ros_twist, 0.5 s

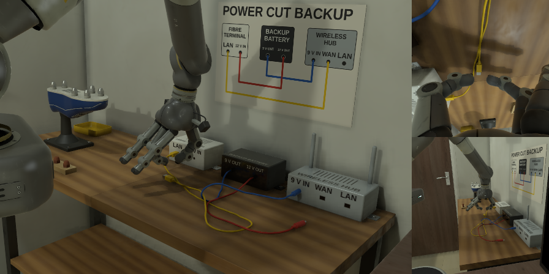R 538 305 54, -9 16 -98, -99 -16 7, 24, tips 0 -25 158, 30 125 157, 0 22 160, -30 122 159. Base. Camera 33 -680 437, 51 82 -27, 86 -52 3

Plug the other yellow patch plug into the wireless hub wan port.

twist: {linear: {x: 0.000, y: 0.001, z: -0.084}, angular: {x: 0.00, y: 0.00, z: 0.00}}
gripper: {position: 0.024}
thumb: {thumb_x: 0.000, thumb_y: 0.000, thumb_z: 0.000}
index: {index_x: 0.000, index_y: 0.000, index_z: 0.000}
middle: {middle_x: 0.000, middle_y: 0.000, middle_z: 0.000}
ring: {ring_x: 0.000, ring_y: 0.000, ring_z: 0.000}
cmd_vel: {linear: {x: 0.000, y: 0.000}, angular: {z: 0.000}}
